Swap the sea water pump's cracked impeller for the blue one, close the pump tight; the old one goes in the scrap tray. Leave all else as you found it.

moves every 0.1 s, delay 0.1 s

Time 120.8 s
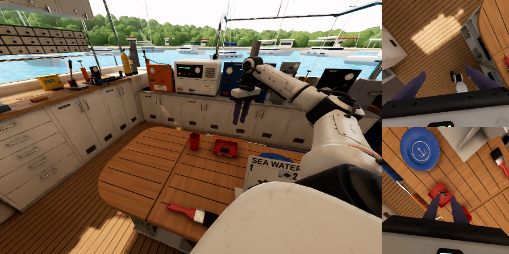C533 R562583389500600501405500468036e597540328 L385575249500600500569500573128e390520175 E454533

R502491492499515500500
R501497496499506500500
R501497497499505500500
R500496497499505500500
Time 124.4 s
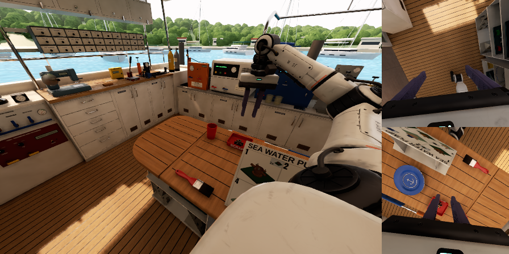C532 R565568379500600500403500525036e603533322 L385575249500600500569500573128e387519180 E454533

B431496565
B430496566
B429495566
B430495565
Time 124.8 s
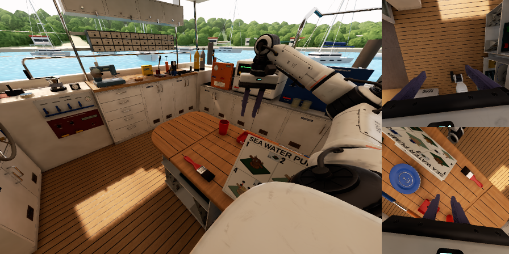C532 R565568379500600500403500525036e603533322 L385575249500600500569500573128e387519181 E454533

B432496564
B434497562
B437497559
B441497556
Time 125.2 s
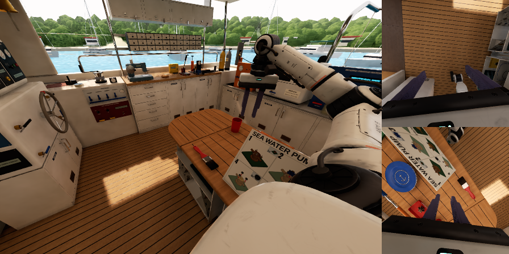C532 R565568379500600500403500525036e602533322 L385575249500600500569500573128e387519180 E454533

B445497552
B449497547
B455498542
L500500501 B461499537
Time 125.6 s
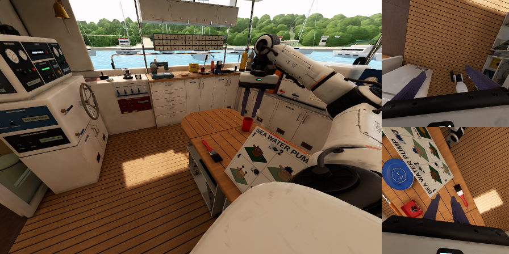C532 R565568379500600500403500525036e602533322 L385575249500600500569500573128e388519178 E454533

R500500501 B467499531
B474500524
B481500518
R501501500 L500501502 B488500511
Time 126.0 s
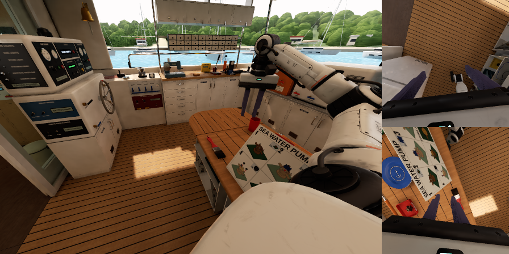C532 R565568379500600500403500525036e602533322 L385575249500600500569500573128e389519176 E454533

hold
R500500501 L500500501 B499500498
B500500491
B500500483
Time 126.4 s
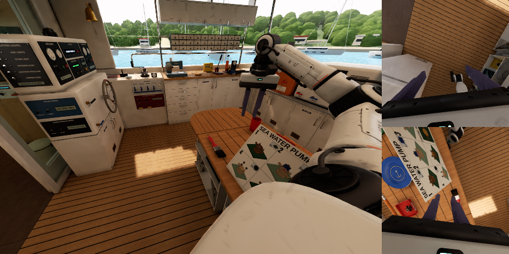C533 R566568379500600500403500525036e603532321 L385575249500600500569500573128e390519175 E454533

B500500475
R501501500 L500500501 B499500468
B499500462
B500500455
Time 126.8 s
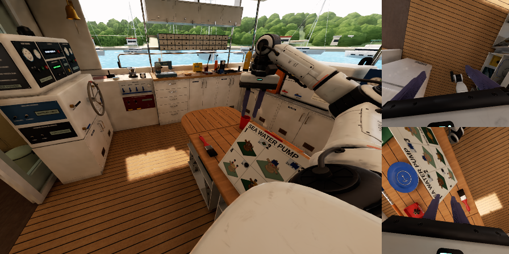C533 R566568378500600500403500525036e601532322 L385575249500600500569500573128e391519173 E454533

R501499500 B500500449
L500500501 B500500443
B500500438
B500500434
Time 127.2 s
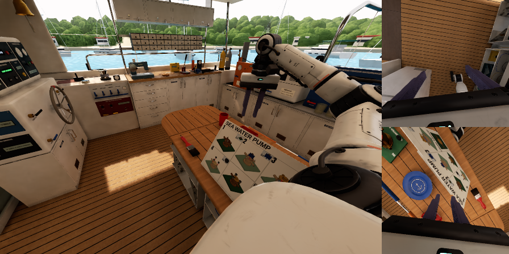C533 R566568378500600500403500525036e601532323 L385575250500600500569500573128e391519172 E454533

B500500430
R501500499 B500500426
L501500501 B500500423
B500500421
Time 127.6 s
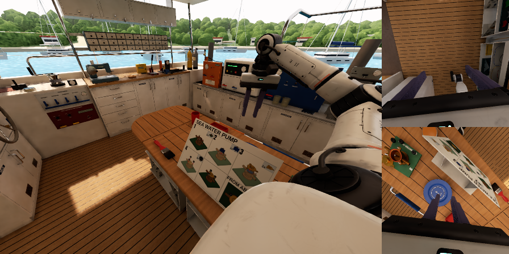C533 R566568378500600500403500525036e600531323 L385575250500600500569500573128e392519172 E454533

B500500419
B500500418
B500500417
B500500418
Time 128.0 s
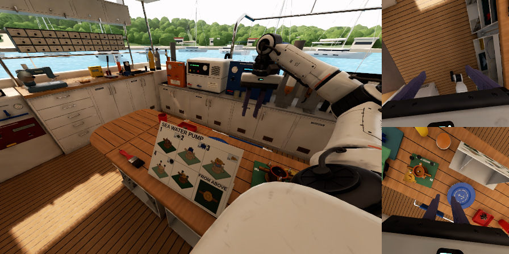C533 R566568378500600500403500525036e600531323 L385575250500600500569500573128e392519172 E454533

B500500419
B500500421
B500500423
B500500426
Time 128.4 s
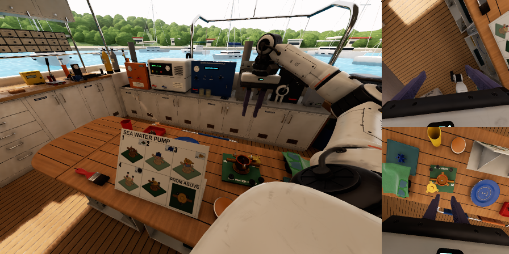C533 R566568378500600500403499525036e600531323 L385575250500600500569500573128e392519172 E454533

B500500430
B500500434
L499500499 B500500439
R499500500 B500500444
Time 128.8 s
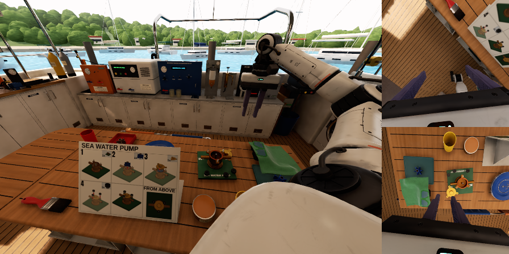C533 R566568378499600500403499525036e603531320 L385575250500600500569500573128e390519176 E454533

B500500450
B500500456
B500500463
L500500499 B500500470
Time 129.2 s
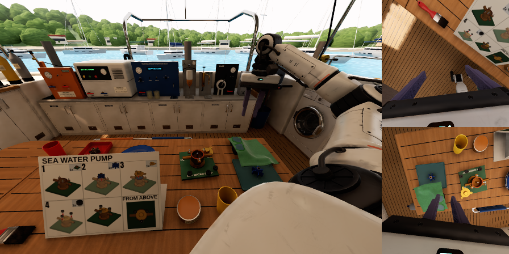C533 R566568378500600500403500525036e602531322 L385575250500600500569500573128e391519174 E454533

R499500500 B500500477
B500500484
R499500501 L500500499 B500500491
hold
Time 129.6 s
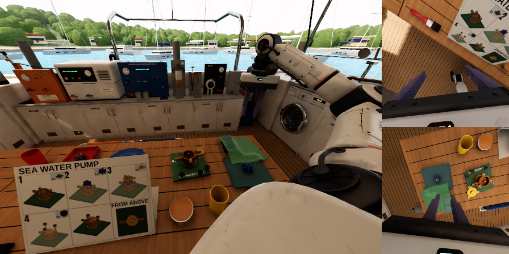C533 R566568378500600500403500525036e603532321 L385575249500600500569500573128e390519175 E454533

hold
R503508498
R506517496e511481483
R510527493
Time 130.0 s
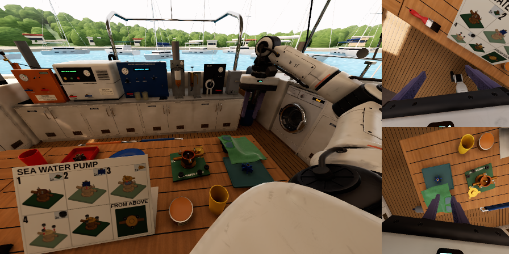C533 R567570378500600500403500525036e604531320 L385575249500600500569500573128e390519175 E454533

R514537490
R516545489
R517549488
R516551489
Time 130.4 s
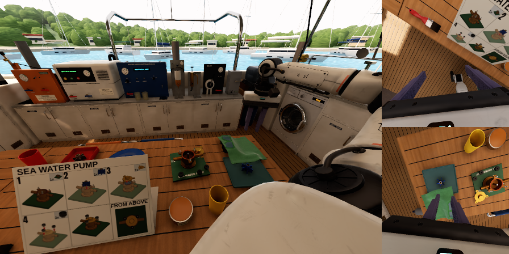C533 R573588374500600500403500525036e610523310 L385575249500600500569500573128e390519175 E454533

R514552490
R512553492
R509552494
R505547496
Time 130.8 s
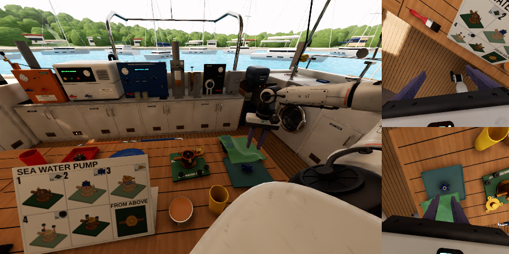C533 R579611370500600500403500525036e612522306 L385575249500600500569500573128e390519175 E454533

R502541498
R501530500e498510508
R500519500
R500510500
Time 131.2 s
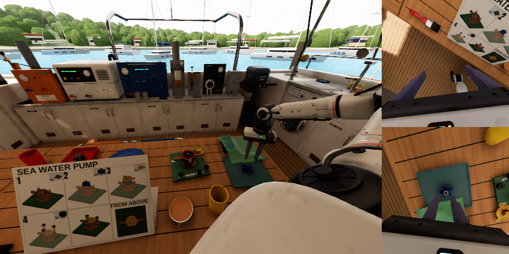C533 R579628369500600500403500525036e610526310 L385575249500600500569500573128e390519175 E454533

R500506500
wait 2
R500500500
hold
R500501500
R499505498
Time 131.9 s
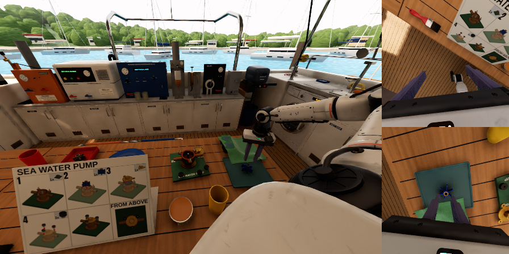C533 R579630369500600500403500525036e610526311 L385575249500600500569500573128e390519175 E454533

R499511497
R499517497
R499521497
R499518498
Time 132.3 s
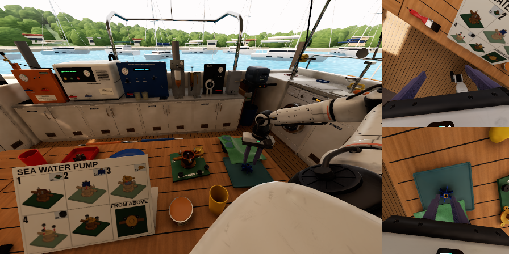C533 R579634368500600500403500525036e610527312 L385575249500600500569500573128e390519175 E454533

R500513500
R500507500
R500502500
hold
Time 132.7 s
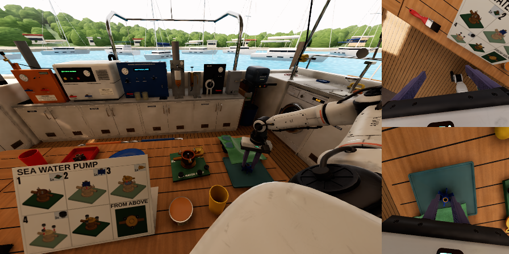C533 R579640368500600500403500525036e608529314 L385575249500600500569500573128e390519175 E454533

R500499500500500500464
hold
hold
hold
hold
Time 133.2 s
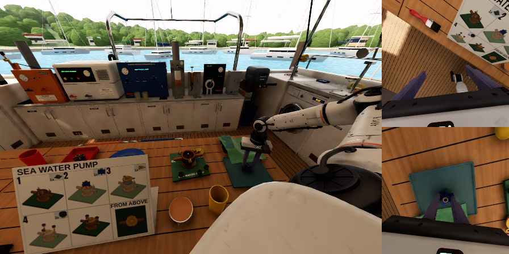C533 R579640368500600500403500525028e608529314 L385575249500600500569500573128e390519175 E454533

hold
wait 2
R500496500
R500492500
R500486500
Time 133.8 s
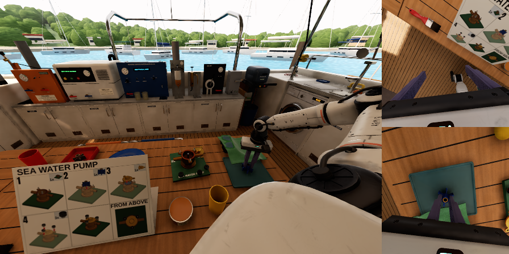C533 R579639368500600500403500525023e609528313 L385575249500600500569500573128e390519175 E454533

R499480501
R500474500
R499469500
R496461500e506494488
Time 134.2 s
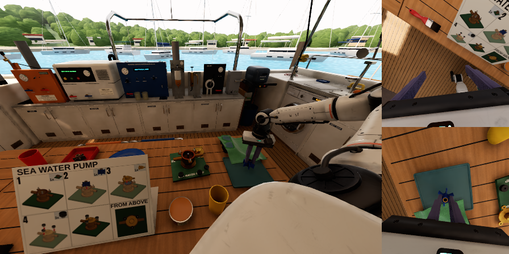C533 R579627368500600500403500525023e610524309 L385575249500600500569500573128e390519175 E454533

R490456501499501500500
R478463503
R465475505
R454487507
